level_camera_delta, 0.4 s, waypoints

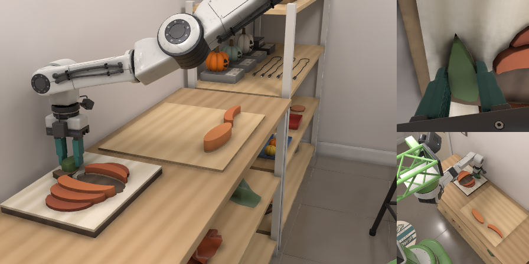R -344 491 981, -2 100 -8, 98 0 -22, 35. Base. Camera 540, -1 39 92, 100 2 0

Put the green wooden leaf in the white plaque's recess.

R500507495510500498491 B500500500
